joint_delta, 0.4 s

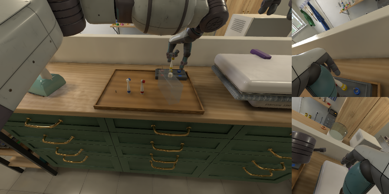R joints 149 48 -75 104 -98 97 -126, 727 -186 323, 0 0 -100, 100 0 0, 119, tips 21 -14 152, 30 130 154, 6 130 155. L joints 145 21 -103 87 72 -104 115, 851 62 93, 4 5 -100, -58 -81 -6, 41, tips 21 -15 154, 21 -100 154, 9 -54 88. Torso joints 283. Camera 254 26 343, 73 24 -64, 31 -95 0

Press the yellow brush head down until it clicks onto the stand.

R499497499495499499497500 L484502495498493513503501t500500500i500500500m499500509 T499
